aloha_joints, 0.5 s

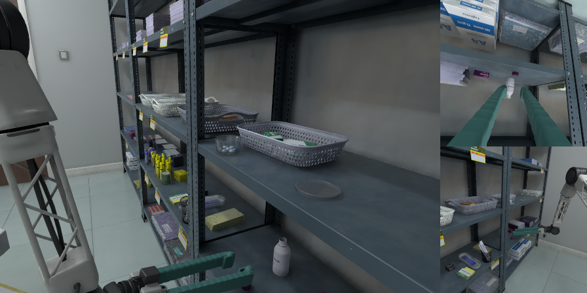R joints 3 52 116 -64 -68 12, 1014 294 96, 52 81 -28, -84 54 0, 52. Torso joints 192. Camera 1171 -335 644, -30 91 -27, 95 32 1
[0.050, 0.903, 2.023, -1.113, -1.189, 0.206, 0.27, 0.192]

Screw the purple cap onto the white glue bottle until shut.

[0.011, 0.995, 1.967, -1.057, -1.198, 0.167, 0.27, 0.193]
